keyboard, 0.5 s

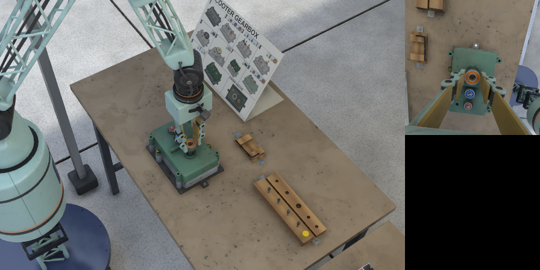R -39 1394 1031, 0 100 0, -84 0 -55, 38. Camera 1547, 0 80 60, 100 0 0

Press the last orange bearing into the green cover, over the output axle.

> f23 s1 x10
